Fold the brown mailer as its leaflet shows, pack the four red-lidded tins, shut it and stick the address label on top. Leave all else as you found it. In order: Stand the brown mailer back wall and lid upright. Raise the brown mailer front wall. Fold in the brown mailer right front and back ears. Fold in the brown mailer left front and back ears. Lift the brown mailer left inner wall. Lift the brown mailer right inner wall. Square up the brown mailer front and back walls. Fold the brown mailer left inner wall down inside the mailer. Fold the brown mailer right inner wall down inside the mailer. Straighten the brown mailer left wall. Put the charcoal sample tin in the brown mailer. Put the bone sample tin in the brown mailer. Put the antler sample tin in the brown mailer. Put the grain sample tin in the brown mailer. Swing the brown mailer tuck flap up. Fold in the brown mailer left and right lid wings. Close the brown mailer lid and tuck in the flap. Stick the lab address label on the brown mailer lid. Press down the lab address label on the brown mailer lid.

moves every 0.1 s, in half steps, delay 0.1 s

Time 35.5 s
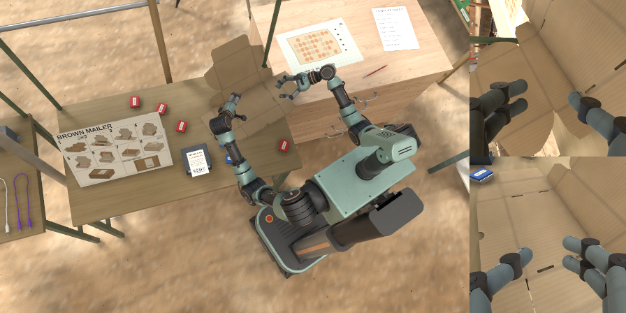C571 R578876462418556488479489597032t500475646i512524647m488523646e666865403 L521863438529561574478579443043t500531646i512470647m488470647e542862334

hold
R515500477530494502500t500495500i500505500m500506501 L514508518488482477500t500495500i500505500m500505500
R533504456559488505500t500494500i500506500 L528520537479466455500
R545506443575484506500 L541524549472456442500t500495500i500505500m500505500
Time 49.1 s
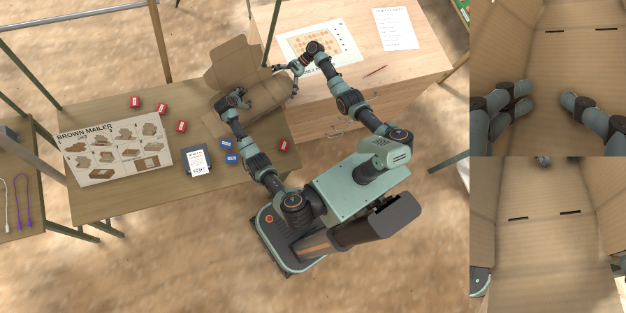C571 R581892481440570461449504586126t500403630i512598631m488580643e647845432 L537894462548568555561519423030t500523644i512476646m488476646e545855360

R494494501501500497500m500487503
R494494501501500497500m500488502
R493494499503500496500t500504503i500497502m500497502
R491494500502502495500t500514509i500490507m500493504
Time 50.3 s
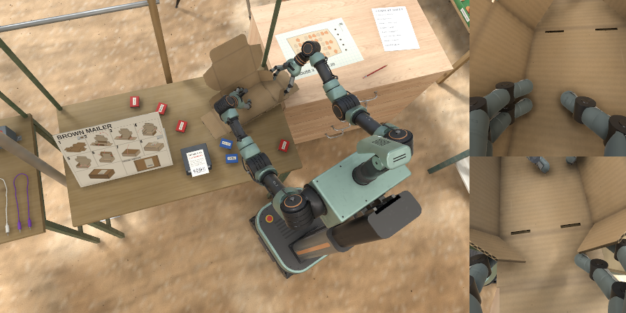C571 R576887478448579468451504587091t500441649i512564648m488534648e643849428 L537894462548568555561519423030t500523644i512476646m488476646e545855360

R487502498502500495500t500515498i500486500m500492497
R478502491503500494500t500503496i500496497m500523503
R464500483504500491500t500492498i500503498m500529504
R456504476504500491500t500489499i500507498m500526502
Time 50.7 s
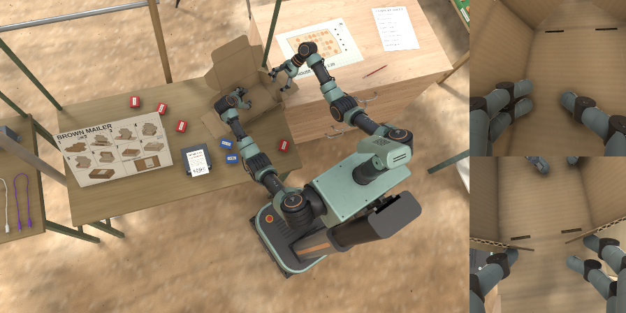C571 R573887476452583471452503588071t500456647i512547648m488541648e639850425 L537894462548568555561519423030t500523644i512476646m488476646e545855360

R456508476503500494500t500490499i500507499m500514499
R458512476t500491499i500507499m500508499
R463514481t500493499i500505499m500506499
R463516481t500495500i500504500
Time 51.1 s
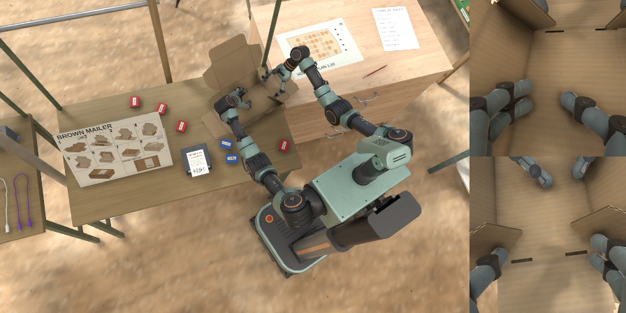C571 R566888471454584472452503588091t500446646i512555647m488554647e635850422 L537894462548568555561519423030t500523644i512476646m488476646e545855360

R467516484t500496500i500503500m500503500
R468518483
R472516485
R479512490m500501500
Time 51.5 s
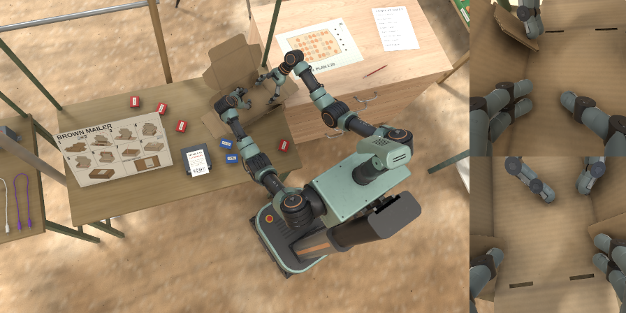C571 R559890467454584472452503588099t500442646i512558647m488558647e631850419 L537894462548568555561519423030t500523644i512476646m488476646e545855360

Rt500498500i500501500
hold
R498504505
Rt500499499
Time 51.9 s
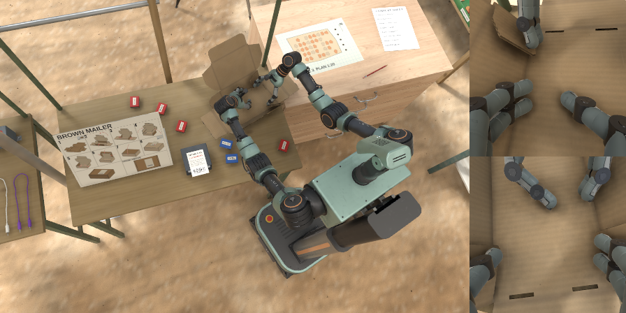C571 R558891466454584472452503588100t500441646i512558647m488559647e630850419 L537894462548568555561519423030t500523644i512476646m488476646e545855360

hold
R508500512i500502500m500501500
R528492524t500497500i500503500m500502500
R546486537t500496500i500504500m500503500
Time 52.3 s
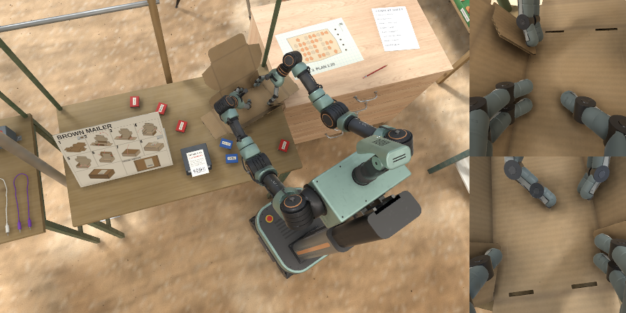C571 R559890467454584472452503588101t500441646i512558647m488559647e630850419 L537894462548568555561519423030t500523644i512476646m488476646e545855360

R556484543499500498500t500496500
R561486547i500503499m500502499
R564486550t500498500
R553492540t500499500
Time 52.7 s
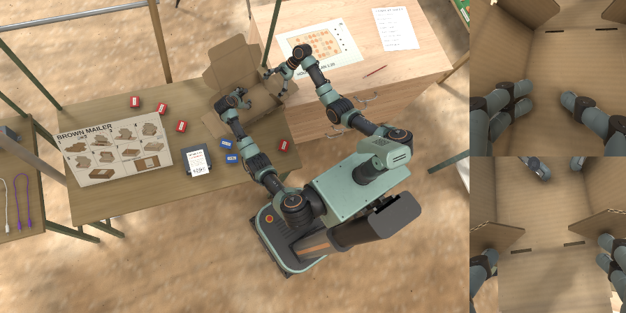C571 R573886476455585472452503588108t500437646i512562647m488562647e639849425 L537894462548568555561519423030t500523644i512476646m488476646e545855360

R525496523m500501500
hold
hold
hold
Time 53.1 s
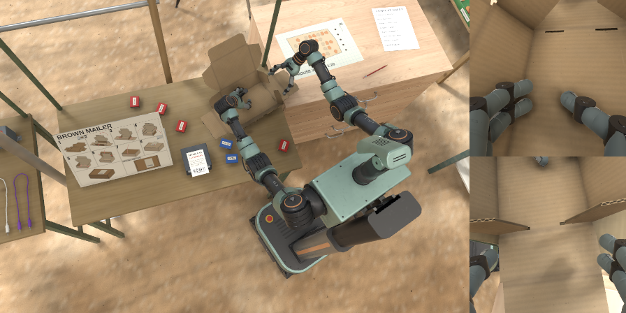C571 R577885479454585472452503588110t500436646i512563646m488563646e641849427 L537894462548568555561519423030t500523644i512476646m488476646e545855360

R497504504
hold
R504488507t500509500i500491500m500491500
R512462514t500513500i500488500m500488500
R506440508502500504500i500488500m500488500
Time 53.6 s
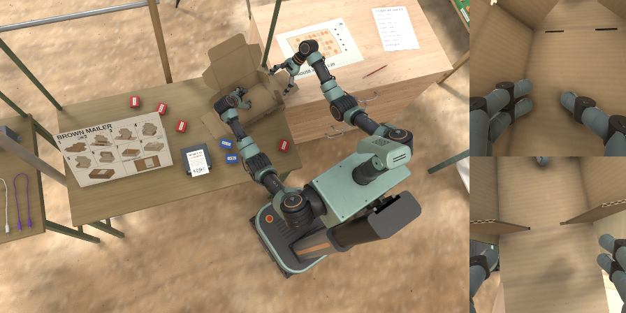C571 R577883479455585472452503588101t500441646i512558646m488558647e641848428 L537894462548568555561519423030t500523644i512476646m488476646e545855360

R482436487505500509500t500506500i500488500m500488500
R453442461506500515500t500504500i500488500m500488500
R431454446507500519500t500504500i500489500m500489500
R423476443507500517500t500506500i500495500m500495500
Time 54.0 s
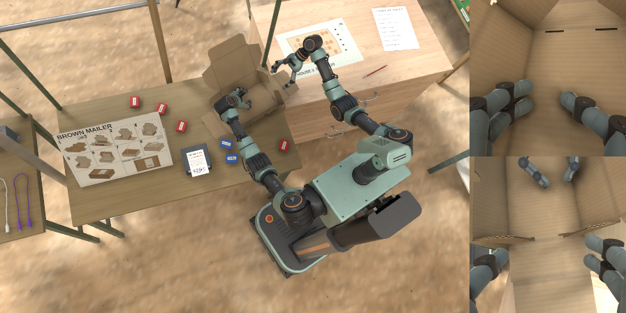C571 R573871474448582475452496588077t500450646i512544646m488543646e639851424 L537894462548568555561519423030t500523644i512476646m488476646e545855360

R419502443505500513500t500508500i500496500m500496500
R425532451503496505500t500509500
R430556460502492499500t500504500i500493500m500493500
R448576478503482494500t500502500i500499500m500499500 Lt500523504
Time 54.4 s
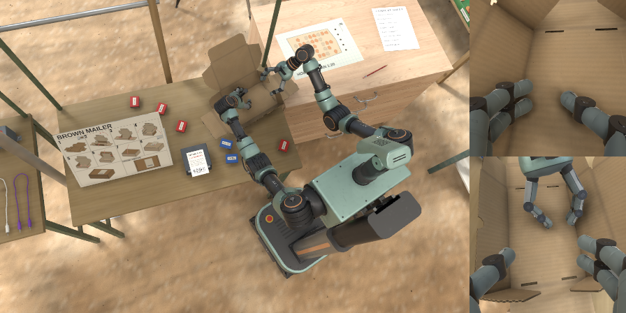C571 R557872463443579478451489587063t500458646i512539646m488539646e631855415 L537894462548568555561519423030t500523644i512476646m488476646e545855360

R467592497505470488500t500506499i500496500m500496500
R486588507505470488500t500502500i500502500m500502500
R495574507503480494500
R498556505 L502550490
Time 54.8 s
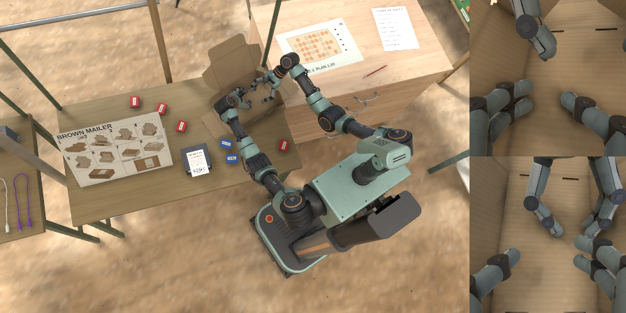C571 R552889461453583471436491576057t500462645i512536646m488536647e627850416 L537894462548568555561519423030t500523644i512476646m488476646e545855360

R498538505 L503534489
R497530504 L504512491496500505500t500522504
R498530501 L504486491
R502534499 L491472478496502500500
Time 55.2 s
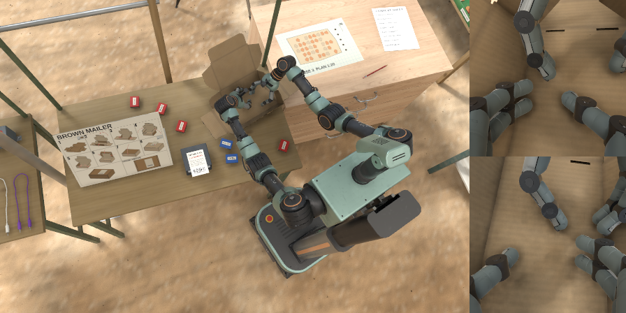C571 R551894462453583470435491575062t500459645i512538646m488538647e627850417 L537894462547570554561518423032t500525645i512476646m488476646e546856360

R504534498t500503500 L462470461493502495500t500509501
Rt500504501 L436480446486502489500t500488499
L423486439484504486500t500483498
Rt500504501 L422490437484504486500t500484497
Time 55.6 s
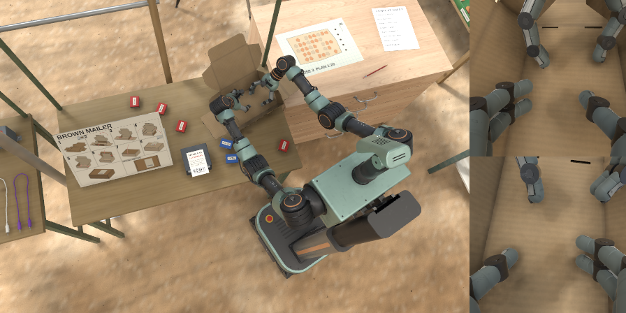C571 R551894462454583469435492575062t500459645i512538646m488538646e627849417 L529888452551571548561510421044t500537648i512476646m488476646e538855357

L424494436484504486500
Rt500505501 L427506437487502489500
L429520438493502495500
Rt500506502 L431534437
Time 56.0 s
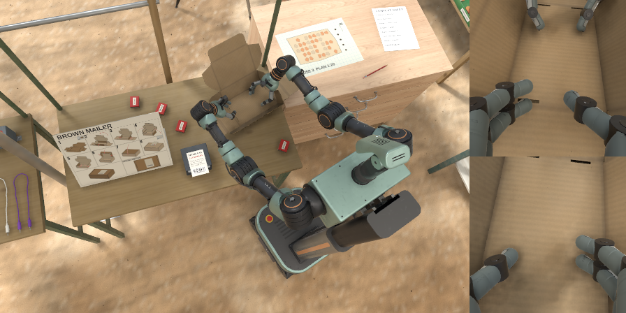C571 R551894462454583469435492575062t500459645i512538646m488538646e627849417 L515887441558571541559498419033t500526645i512476646m488476646e528851354

Rm500499501 L433540440497500499500
L446536453
Rt500506501 L473520478
hold
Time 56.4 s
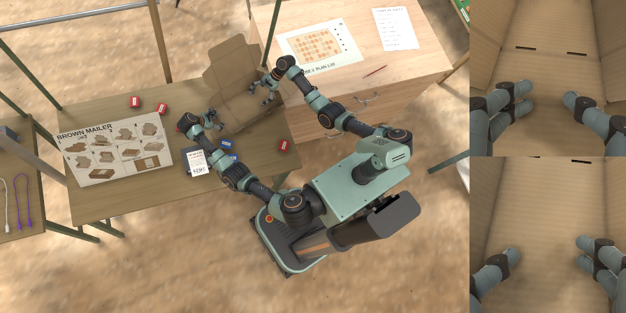C571 R552894461454583469434492575061t500460646i512538646m488539647e627848417 L502893428559570540559497419032t500526645i512476646m488477646e521850347

Rm500497500 L497514499
hold
Lt500504501i500496501m500495502
Lt500524503i500476503m500479503
Rm500496500 Lt500550497i500448497m500453501
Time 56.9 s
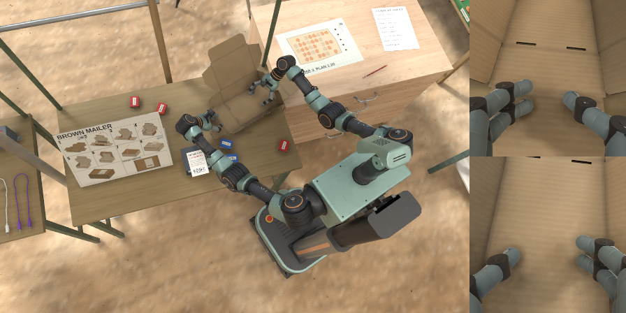C571 R552894461454583469434492575061t500461646i512538646m488540647e627848418 L502893428559570540559497419036t500528646i512474647m488476646e521850347

Rt500506500 Lt500563485i500436487m500429488
Lt500553478i500446480m500428482
Rm500496499 Li500467482
Rm500496499 Lt500514489m500478485
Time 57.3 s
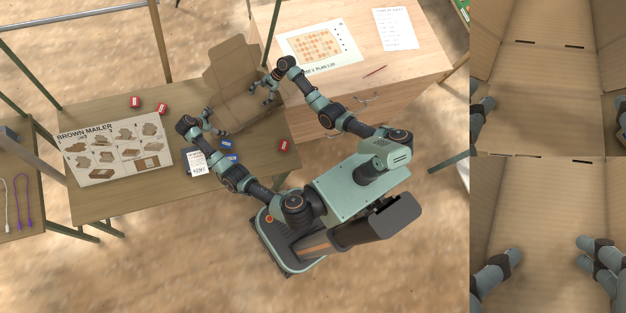C571 R552894461454583469434492575060t500461646i512538646m488539647e627849417 L501894427558571540559497419126t500588636i512413639m488420643e520851346

Rm500497500 Lm500492494
hold
hold
L506504508502500499500
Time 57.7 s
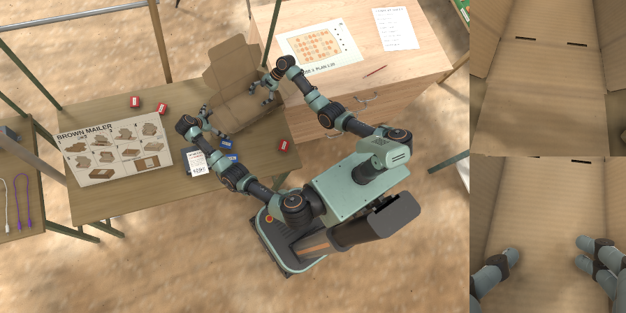C571 R551894461454583469434492575061t500460645i512538646m488538646e627849418 L501894428559571539559496419126t500601626i512398629m488399629e521850347

L513506516
Rt500508500 L517508520501500497500
L515506519
Rt500508501 L509506513
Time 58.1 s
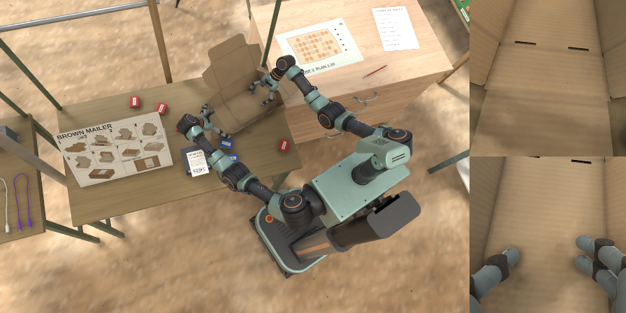C571 R551894461454583469434492575061t500460645i512538646m488538646e627849417 L503895430559570540559496419126t500602626i512398629m488398629e522850348

hold
Rt500509501
hold
hold
hold
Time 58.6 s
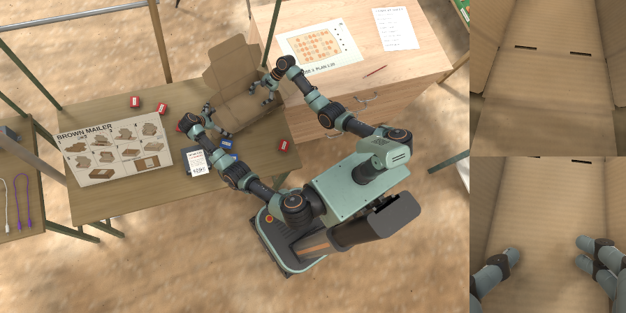C571 R552894461454583468434492575061t500460646i512538646m488538646e627848418 L505896431559570540559496419126t500602626i512398629m488398629e522850349

Rt500509500
L498504505
L497504506
Rm500497501
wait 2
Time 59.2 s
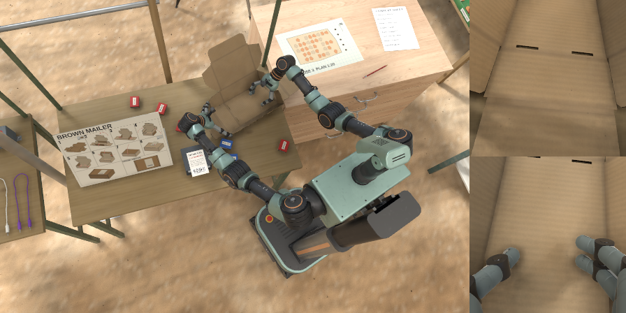C571 R552894461454583469434492575061t500460646i512538646m488538647e627849417 L504896432559570540559496419126t500602626i512398629m488398629e522849350

L502494504t500495505i500506504m500506504
Rt500510500m500497500 L505486506t500488510i500513508m500513508
L506484508t500488510m500513508
L505488506t500501499i500496498m500512508
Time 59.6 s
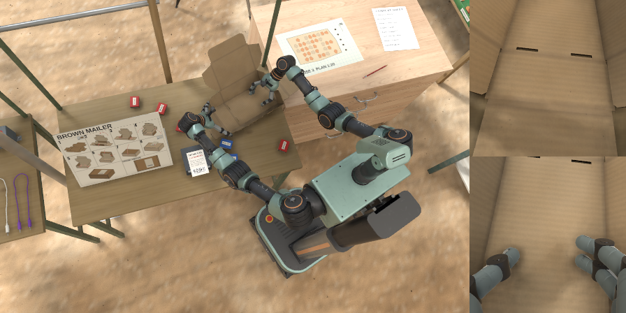C571 R552894461454583469434492575061t500460646i512538646m488538647e627849417 L504894432559570540559496419126t500598630i512403632m488403632e522849349

L505492506498500501500t500506495m500511507
L505492506i500493495m500512508
L504490507496498502500i500497497m500512507
Rt500510499 L504490507m500511505
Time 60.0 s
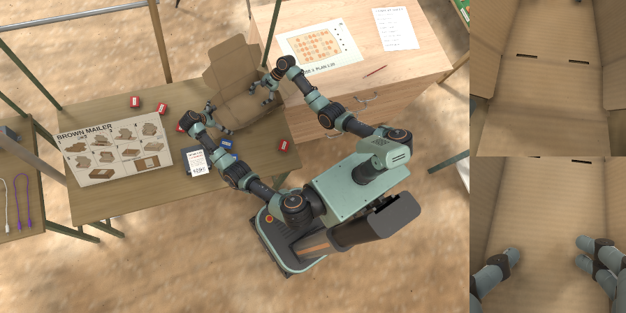C571 R552894461454583469434492575061t500460646i512538646m488538647e627849417 L506892432559570540559496420126t500599629i512399630m488418642e523850349

L504490507497500504500m500512503
Rm500497500 L505492506497500504500t500495504i500502502m500501501
L506490508496500505500t500486509i500509507m500506503
Rt500511500m500497500 L507490510497498506500t500477513i500516511m500514504
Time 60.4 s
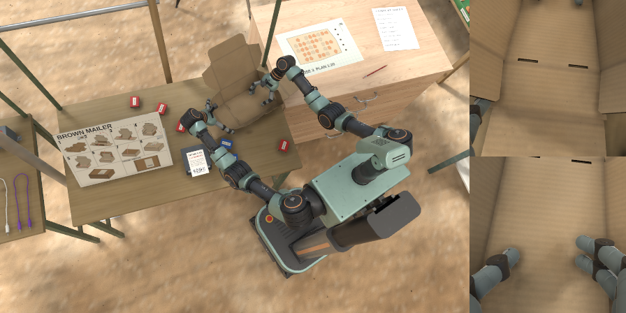C571 R552894461454583469435492575061t500460645i512538646m488538647e627849417 L506890433557572539560496420126t500599628i512398629m488429646e524851350

L508490512497498506500t500477511i500517510m500521505
L512494510495498507500t500482508i500516508m500521504
L513494511493500508500t500482508i500520507m500520501
L515494512491500509500t500486506m500515500
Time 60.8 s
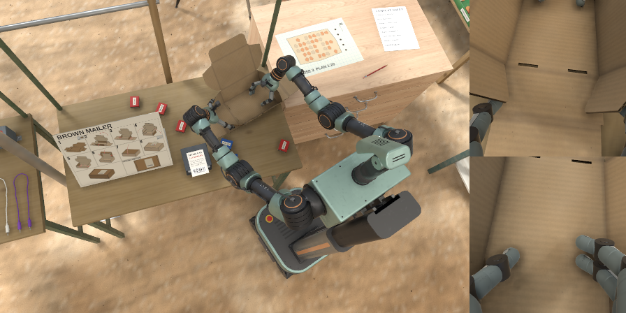C571 R552894461454583469434492575061t500460645i512538646m488538647e627849417 L508888434553576538561497421126t500576641i512416640m488444651e526852350

L514494513493498508500t500487505i500513504m500512499
Rm500496500 L514498513495498507500t500480506i500519507m500515496
Rt500511500 L523500518493500508500t500476503i500526508m500518494
L533502525494500510500t500474499i500525504m500518494
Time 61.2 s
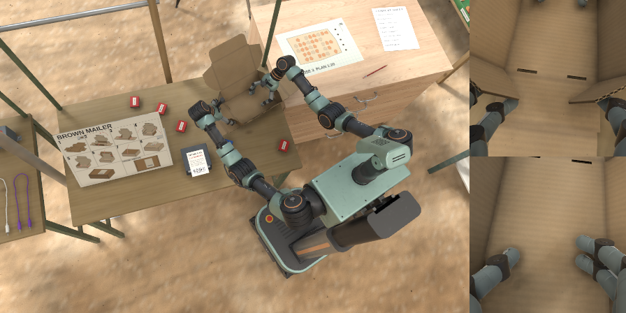C571 R552894461454583469434492575061t500460645i512538646m488538646e627849417 L511886436548581534562497421089t500556650i512436648m488465649e530852354

L542504532494500510500t500487497i500514500m500490501
L541508531t500503497i500503497m500476503
Rt500512500 L537510528496500502500t500513499i500494498m500473503
L533512525498500501500t500515499i500491498m500482499
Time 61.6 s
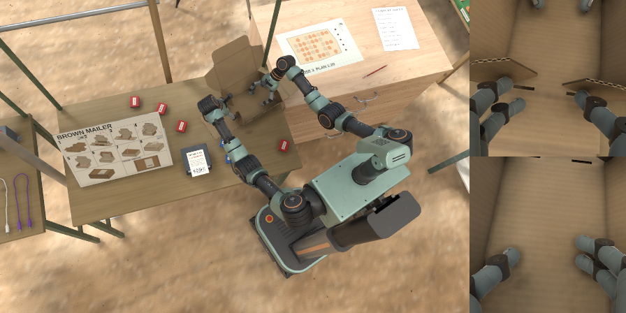C571 R552894461454583469434492575061t500460645i512538646m488538646e627849417 L518887440543584532562497422065t500540648i512454649m488463648e535852357

L533514524t500512499i500491499m500489499
L531516525t500509499i500493499m500493499
L530516523t500507499i500495499m500495499
L524514521t500505499i500496499m500496499
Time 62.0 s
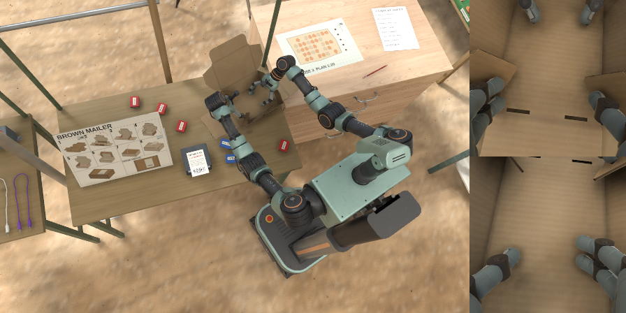C571 R552894461454583469434492575060t500461645i512538646m488539646e627849417 L525889445543585531562497422094t500555647i512444648m488444648e539852360

Rm500495500 L516510514t500504499
Lt500503500i500497500
Lt500503500m500498500
hold
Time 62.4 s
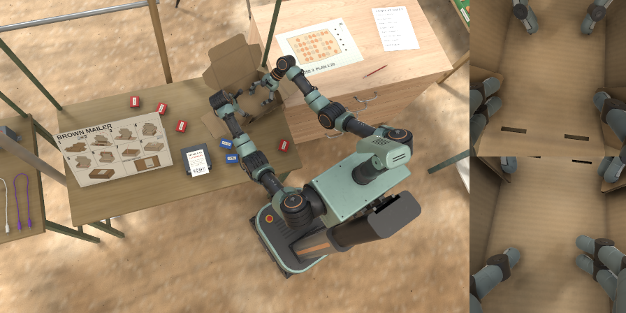C571 R552894461454583469434492575060t500461645i512538646m488539646e627849417 L528891447543585531562497422102t500559646i512441647m488441647e541852361

hold
hold
L477496490t500502500i500499500
L456488476t500503499i500498499m500497499
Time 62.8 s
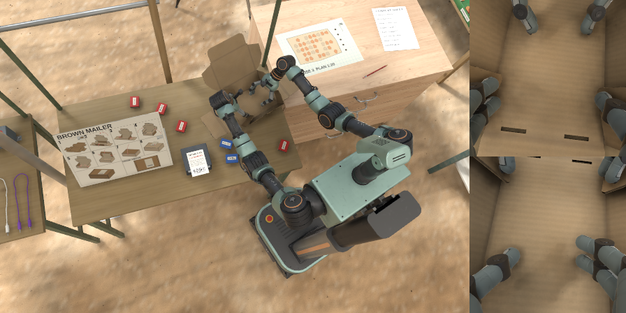C571 R552894461454583469434492575060t500461645i512538646m488539646e627849417 L528890447543585531562497422104t500561646i512440647m488440647e541852361

Rm500494500 L441482465t500504499i500496499m500496499
L438484463
L433486458t500504500i500496500
L437488461t500502500i500498500
